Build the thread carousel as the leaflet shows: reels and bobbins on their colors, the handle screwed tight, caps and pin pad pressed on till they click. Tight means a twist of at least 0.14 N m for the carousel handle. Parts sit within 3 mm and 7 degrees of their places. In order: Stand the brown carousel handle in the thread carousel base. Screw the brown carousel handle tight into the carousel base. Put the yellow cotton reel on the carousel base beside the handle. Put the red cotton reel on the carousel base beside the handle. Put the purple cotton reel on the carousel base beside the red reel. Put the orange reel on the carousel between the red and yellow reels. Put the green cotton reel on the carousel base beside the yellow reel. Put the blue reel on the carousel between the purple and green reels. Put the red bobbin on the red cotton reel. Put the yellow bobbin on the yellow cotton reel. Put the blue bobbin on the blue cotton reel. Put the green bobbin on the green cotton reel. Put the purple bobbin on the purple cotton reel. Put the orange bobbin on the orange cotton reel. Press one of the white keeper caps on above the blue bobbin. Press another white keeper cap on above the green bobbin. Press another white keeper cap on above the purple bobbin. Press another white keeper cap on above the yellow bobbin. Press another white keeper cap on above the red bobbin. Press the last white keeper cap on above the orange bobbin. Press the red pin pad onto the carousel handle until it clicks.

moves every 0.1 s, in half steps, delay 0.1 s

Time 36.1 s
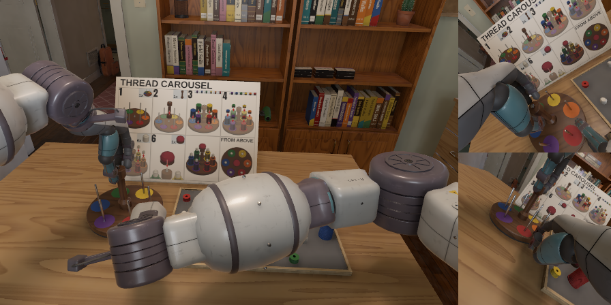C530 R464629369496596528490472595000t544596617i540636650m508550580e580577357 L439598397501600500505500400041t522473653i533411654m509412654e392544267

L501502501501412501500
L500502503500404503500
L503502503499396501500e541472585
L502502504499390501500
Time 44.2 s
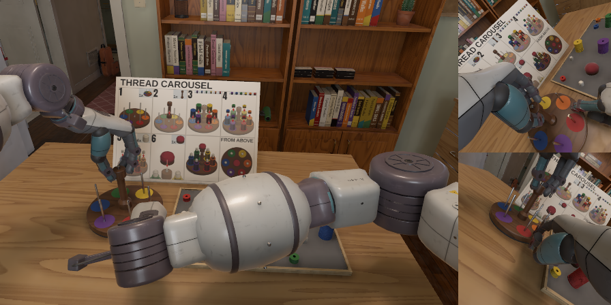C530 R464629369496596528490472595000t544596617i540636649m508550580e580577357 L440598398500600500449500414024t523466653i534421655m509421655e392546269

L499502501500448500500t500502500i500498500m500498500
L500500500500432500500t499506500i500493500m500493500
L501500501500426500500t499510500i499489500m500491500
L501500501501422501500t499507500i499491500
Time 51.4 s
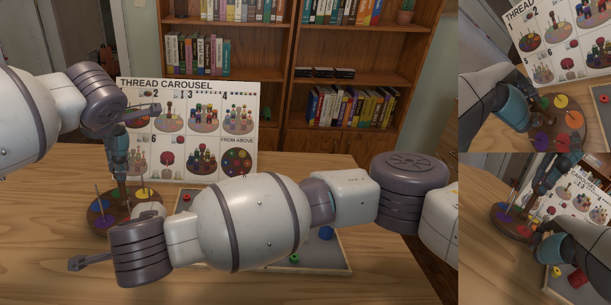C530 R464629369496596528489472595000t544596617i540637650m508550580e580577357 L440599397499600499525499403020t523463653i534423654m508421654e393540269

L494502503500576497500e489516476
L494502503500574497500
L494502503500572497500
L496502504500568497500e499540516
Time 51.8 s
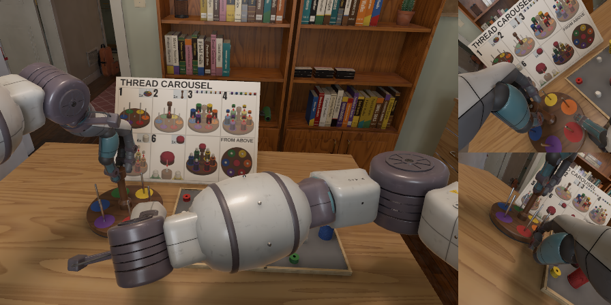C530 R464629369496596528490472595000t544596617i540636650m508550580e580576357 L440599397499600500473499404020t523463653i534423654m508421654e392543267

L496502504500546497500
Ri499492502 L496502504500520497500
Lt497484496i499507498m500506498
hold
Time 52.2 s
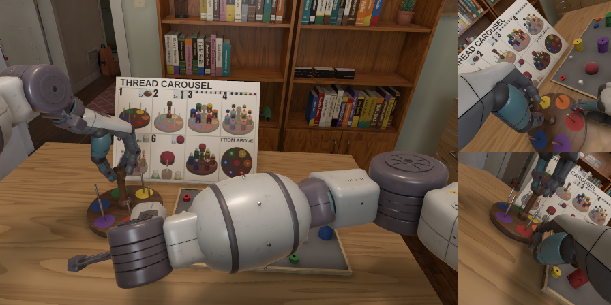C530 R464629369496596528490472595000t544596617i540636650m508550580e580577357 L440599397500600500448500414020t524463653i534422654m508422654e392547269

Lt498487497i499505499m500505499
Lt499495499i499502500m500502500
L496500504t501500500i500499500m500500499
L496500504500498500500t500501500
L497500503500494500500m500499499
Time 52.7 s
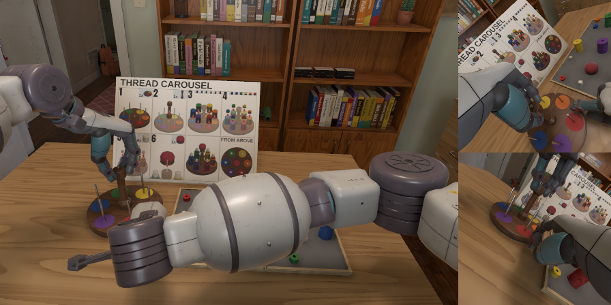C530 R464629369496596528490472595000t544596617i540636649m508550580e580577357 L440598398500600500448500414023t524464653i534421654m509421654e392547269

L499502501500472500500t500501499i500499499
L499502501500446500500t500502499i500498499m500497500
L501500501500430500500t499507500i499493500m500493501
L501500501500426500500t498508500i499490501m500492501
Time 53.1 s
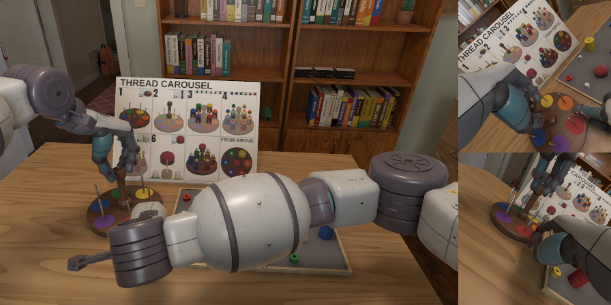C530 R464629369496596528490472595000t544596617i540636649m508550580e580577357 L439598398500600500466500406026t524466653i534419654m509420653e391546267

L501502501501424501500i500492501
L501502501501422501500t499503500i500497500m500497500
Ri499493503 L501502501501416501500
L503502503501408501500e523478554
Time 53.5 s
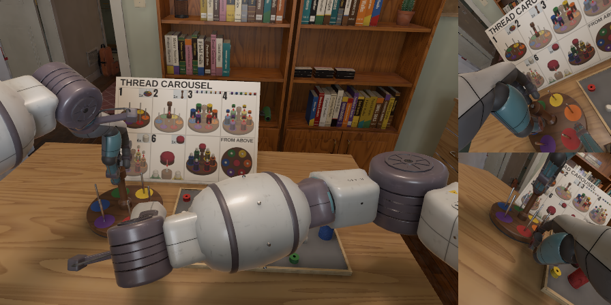C530 R464629369496596528490472595000t544596617i540636649m508550580e580577357 L440598398501600500525500403042t522474653i534411654m509412654e393544270

L503502503499400501500
Ri499492503 L503500503499392501500e548466595
L502504504497386503500m500499500
L502502504497384503500e566476608
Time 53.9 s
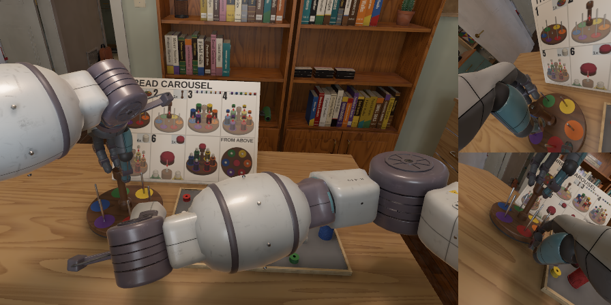C530 R464629369496596528490472595000t544596617i540636650m508550580e580576357 L440598398502600501583499444042t522474653i534411654m509411654e401539286

L502504504496382502500t499497500i500501500m500502500e574474608
L502504504494382503500t499494500i500505500m500506500e585442599
L503502503494400503500t500491500i500508500m500510500e582428579
L501498501494444503500t500490500i500510500m500511500
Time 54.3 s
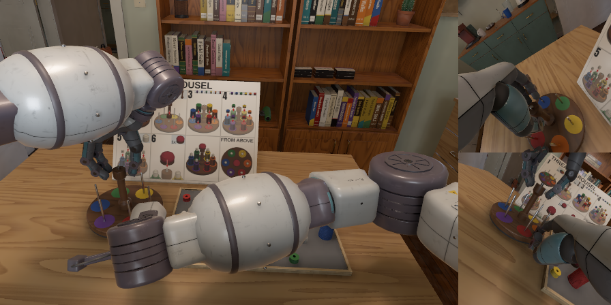C530 R464629369496596528489472595000t544596617i540636650m508550580e580576357 L440599398501600502597499523035t521470653i534414654m509415654e416530305

Lt500491500i500509500m500505500
L497502500497498500500t500498500i500503500m500500499
Lt500501500i500499500m500502499
Lt501493498i499501499m500505498
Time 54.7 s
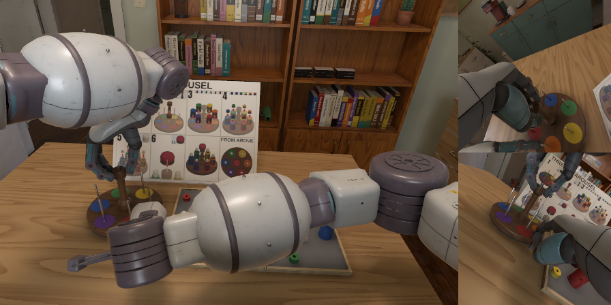C530 R464629369496596528489472595000t544596617i540636650m508550580e580576357 L440598398500600500593500538023t522464654i534422654m509420655e418528307

Ri500492503 L499504501500520500500t501487497i499505499m500508498
L499504501500560500500t501489497i499504499m500506498e469488457
L499504499500596500500t501489497i500505499m500507498
L499504499500614500500t501487497i500505499m500508498
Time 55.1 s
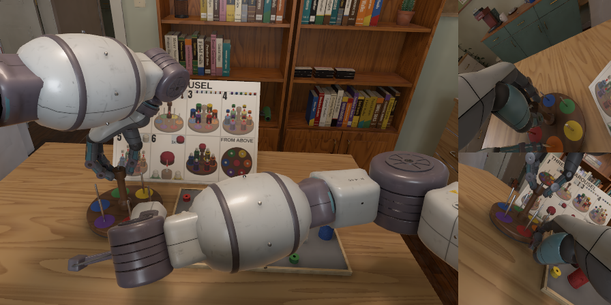C530 R464629369495596528489471595000t544596617i540636650m508550580e580577357 L440598398500600500599500512021t522463653i533422654m509421654e413527300

Ri499493502 L499504499501618499500t500485496i499506498
L497504500501618499500t500484495i499506498m500508497e423558395
L497504500501614499500
Ri499492502 L496504499503606497500
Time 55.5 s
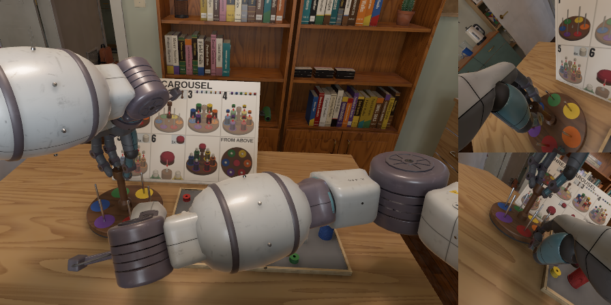C530 R464629369496596528489472595000t544596617i540636650m508550580e580576357 L440599398499600498576500435020t523463653i534423654m509422654e399536281

L497504500503600497500e459536418
L496504502503592497500
L496504502501584496500
L496504502501578496500e488514469
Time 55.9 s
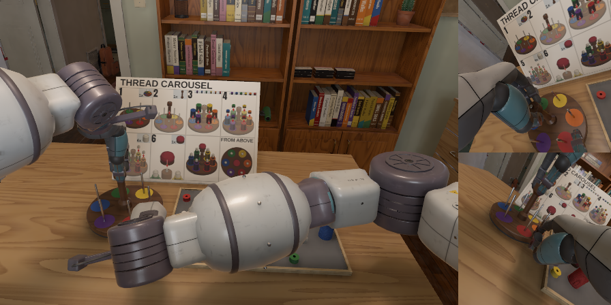C530 R464629369496596528490472595000t544596617i540636649m508550580e580577357 L440599398499600499518500402020t523463653i534423654m509422654e392542268

Ri499491503 L494504503500576497500
L494502503500574497500
L496504504500572497500
Ri499491504 L496502504500552497500
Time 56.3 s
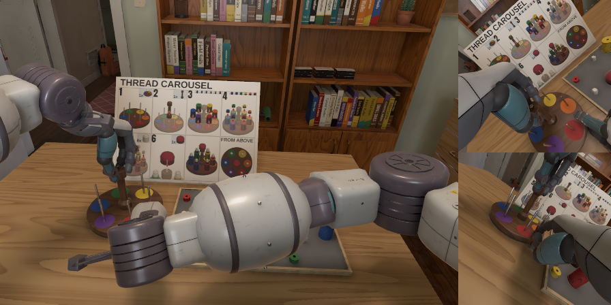C530 R464629369496596528490472595000t544596617i540636649m508550580e580577357 L440599398499600500472499404020t523463653i534422654m509422654e392543267

L497502503500526497500t498484496
hold
hold
L497502503499498499500t498486496m500507498
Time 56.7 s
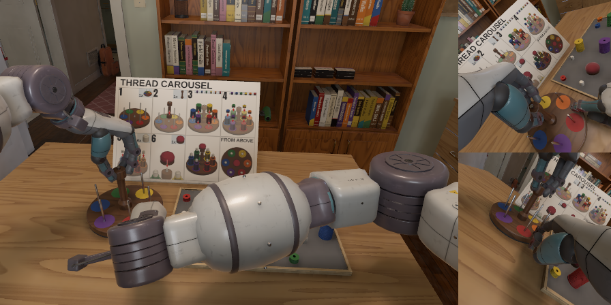C530 R464629369496596528490472595000t544596617i540636650m508550580e580577357 L440599398500600500450500414020t523463653i534422654m509422654e392545268

Ri499492503 Lt499494498i499502499m500503499
L497500503500498500500t500501500i500499500m500500499
L497500503500494500500m500499500
Ri499493502 L497502503500470500500i500499500
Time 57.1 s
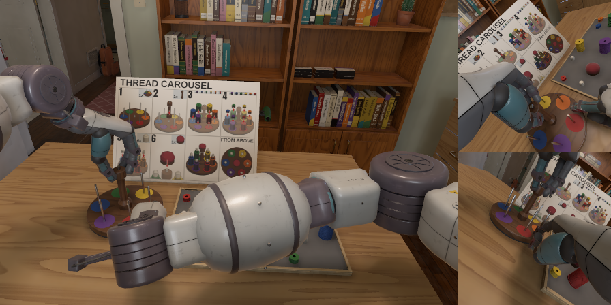C530 R464629369496596528490472595000t544596617i540636650m508550580e580577357 L440598398500600500451500413023t523464653i534421654m509421654e392545268

L499502501500444500500t500501500m500499500
L501500501500430500500t500502500i500499500m500498500
Ri499492502 L501500501500424500500t500506500i500495500m500494500
L500500503501420501500t499508500i500490500m500491500
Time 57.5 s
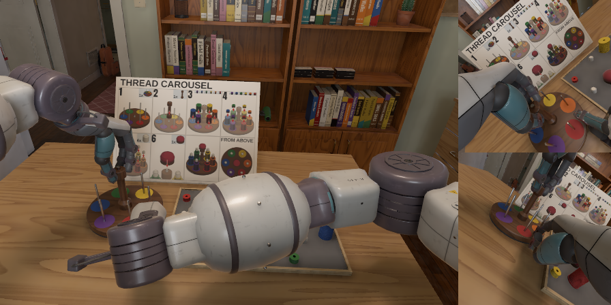C530 R464629369496596528490472595000t544596617i540636650m508550580e580577357 L439598398500600500487500401027t523466653i534419654m509419654e392544267

L500502503501418501500t499506500i500492500
L503500503501414501500t499503500
L503502503500408500500
L503502503499400501500e539468581
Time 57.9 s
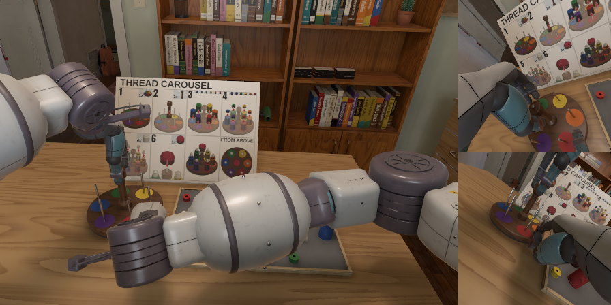C530 R464629369496596528489472595000t544596617i540636649m508550580e580577357 L440598398501600500545500411042t522473653i534411654m509411654e395541274

Ri500492503 L503502503497392503500
L503500503497386503500e561470607
L502504504497384503500
L502504504496384502500t499496500i500502500m500503500e574476605
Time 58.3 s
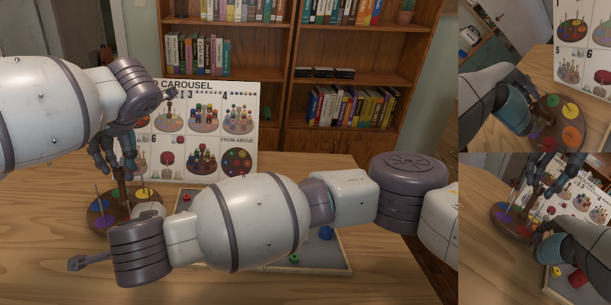C530 R464629369496596528490472595000t544596617i540636649m508550580e580576357 L440598398502600502594499467042t522473653i534411654m509411654e405536293

L502506504496384502500t499494500i500504500m500505500e585450599
L503500503494408503500e572450573
L501496501494452503500t500496500i500503500m500505500
Ri499492503 Lt500496500i500503500m500505500
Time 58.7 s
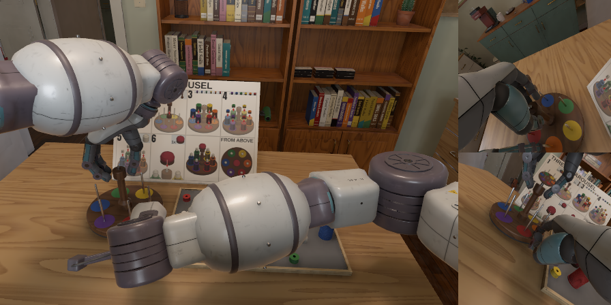C530 R464629369496596528490472595000t544596617i541636649m508550580e580576357 L440599398500600501593499536032t521468653i534414654m509415654e417529306

Li500503500m500505500
L499502501500502500500t500497500i500503500m500505500
L500502503500502500500t500501500i500503500m500505500
Li500503501m499500500
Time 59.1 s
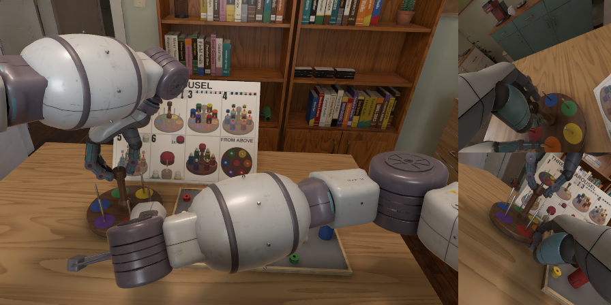C530 R464629369496596528490472595000t544596617i540636650m508550580e580577357 L440598398500600500593500537026t521465653i534418654m509420655e417529307

L499502501500502500500i500503501m500499500
L499504501500526500500i500504500
L500504500500570500500i500506500e463492452
L499504499500604500500i500506500
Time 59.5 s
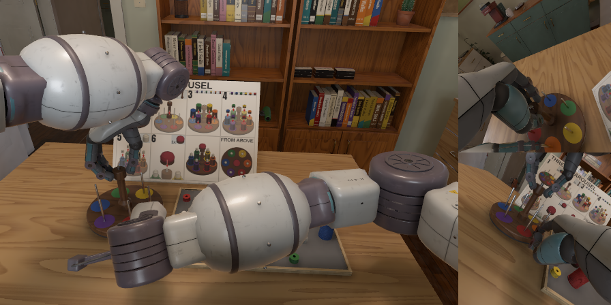C530 R464629369496596528490472595000t544596617i540636650m508550580e580577357 L440599398500600500595500531026t521466653i534421655m509419655e417529306

L500502497500616500500i500503500
L500502497500594500500t501489498i499505498m500506498
L500502500503550500500t502478494i498509496m499511496
Lt503470490i497515494m499514494
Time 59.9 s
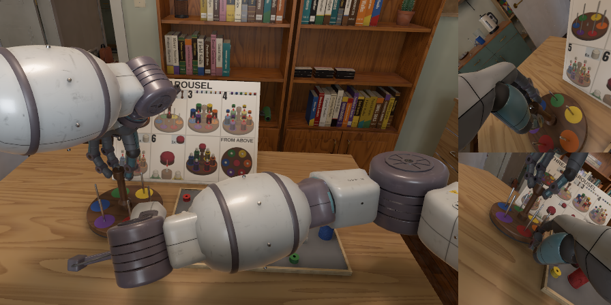C530 R464629369496596528490472595000t544596617i540636650m508550580e580577357 L440599398499600499590500457022t522465653i534424655m509422654e404531289

Lm499511495
Ri499493503 L499500501t502478494i498513496m500509497
L499500501500522497500t502479494i498512496
L499500501499560499500t502481494i498511496m500508497e466516443
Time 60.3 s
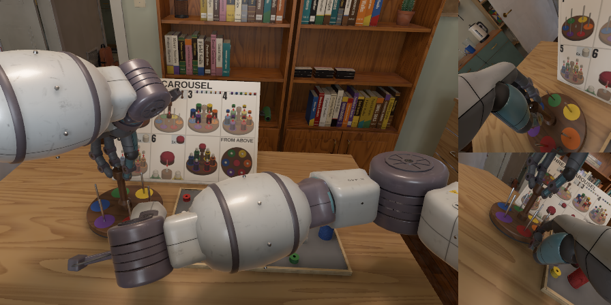C530 R464629369496596528490472595000t544596617i540636650m508550580e580576357 L440599398500600500589501454019t521464653i535424655m509423654e403532287

L497500500500570500500
L497500500503542500500t502477493i497512496m499510496
Ri500493502 Lt501474492i497514496m499511496
Ri500494502 Lt501472490i497515495m500512495
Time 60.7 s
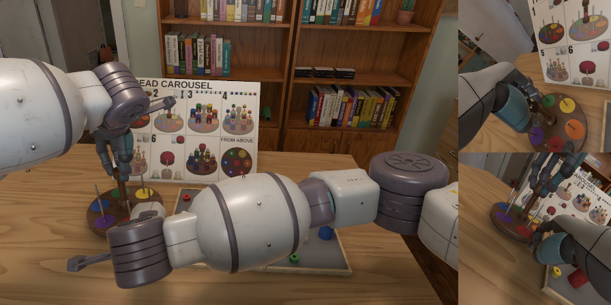C530 R464629369496596528490472595000t544596617i540636650m508550580e580576357 L440599398499600500567501426019t523464653i534424655m508423654e398535279

Ri500494502 L499500501499500499500m500511495
Ri499493502
hold
L499500501500522500500
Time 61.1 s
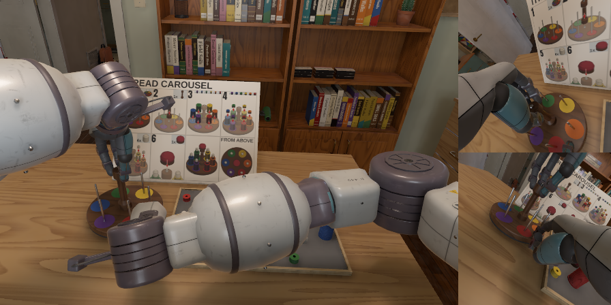C530 R464629369496596528490472595000t544596617i540636650m508550580e580576357 L440599398500600500567500426019t523464653i535424655m509424654e398535279

L499500501500558500500e477516454
L497500500500568500500
L496500502501544499500
Lt498472490i497516494
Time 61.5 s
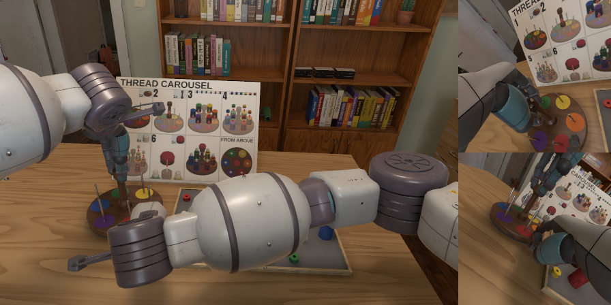C530 R464629369496596528489472595000t544596617i540636649m508550580e580577357 L440599398499600500539500408019t525463653i535424655m508424654e394538271

L500500503
hold
L499500501500516500500t496472491m500510496
L499500501500546500500e492504479
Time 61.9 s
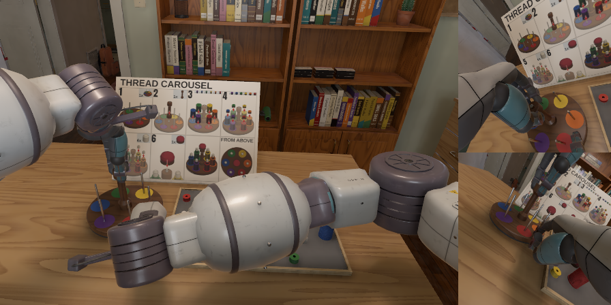C530 R464629369496596528489472595000t544596617i540636649m508550580e580577357 L440599398500600500536500407018t525463653i535424655m508424653e394539270

L497500503500564500500
L497500503500546500500t495473490
hold
Lt492472490
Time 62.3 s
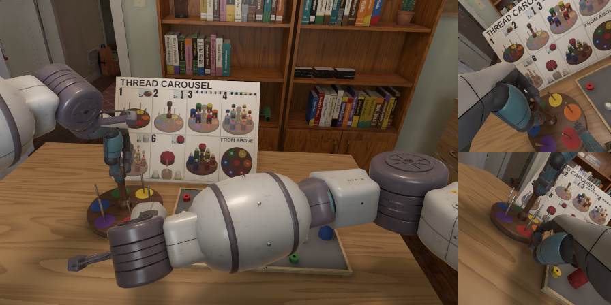C530 R464629369496596528489472595000t544596617i540636649m508550580e580577357 L440599398499600500506500400018t527463653i535425654m508424654e392540267

hold
L497500503500510500500
L496502502500534500500
Ri500492503 L496502502499558499500t491472490i497514495
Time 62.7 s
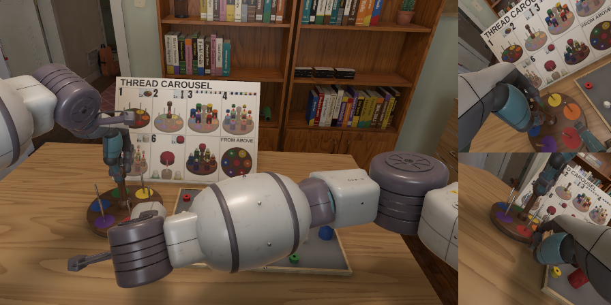C530 R464629369496596528489472595000t544596617i540636649m508550580e580576357 L440599398499600500501500400018t527463653i535425654m508424654e392541267

L496502502500556497500
L497502503501532499500t490473489
Ri499492503 L497502503500512500500
Lt488473489
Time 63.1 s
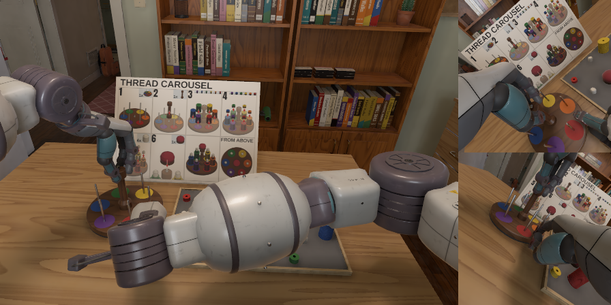C530 R464629369496596528490472595000t544596617i541636650m508550580e580577357 L440599398500600501473501404017t527462653i535425654m508424654e392543266

hold
Lt494487496i498507498m500505498
L494500503t501500500i500499500m500501500
Lt500501500m500499500
hold
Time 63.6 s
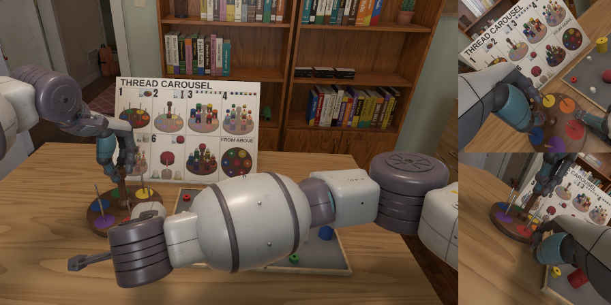C530 R464629369496596528490472595000t544596617i540636650m508550580e580577357 L440599398500600501472500404020t529464653i535423655m508424654e392543266

Lt499500500i500500499m500499500
Li500499500m500499500
Lt498504500i500496500m500494500
Lt495508500i500490500m501491500
Lt493510499i499488499m501490500
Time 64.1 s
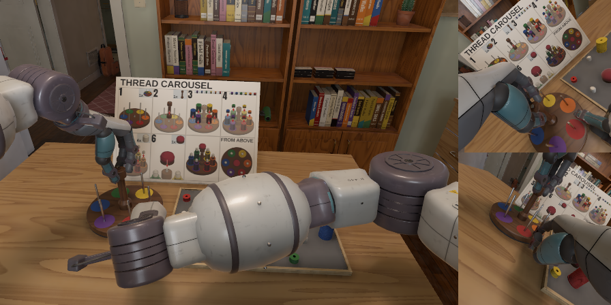C530 R464629369496596528490472595000t544596617i540636650m508550580e580576357 L439599398500600500471500404027t528467653i535420655m508419654e392543266

Lt495505500i499493500
Lt498501500
hold
Lt500499500
